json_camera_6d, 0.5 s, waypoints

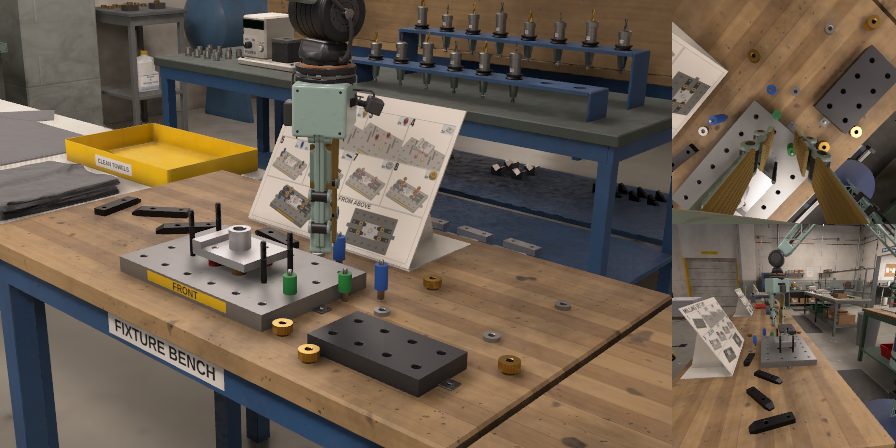R -19 13 1416, -2 95 32, -15 31 -94, 40. Camera 1436, 1 -95 -32
{"arm": {"position": [-0.019, 0.013, 1.416], "rotation": [0.988, 0.064, -0.139, -0.152, 0.311, -0.938], "gripper": 0.040}}

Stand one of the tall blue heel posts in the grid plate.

{"arm": {"position": [0.073, 0.015, 1.444], "rotation": [0.988, 0.061, -0.140, -0.153, 0.313, -0.937], "gripper": 0.040}}
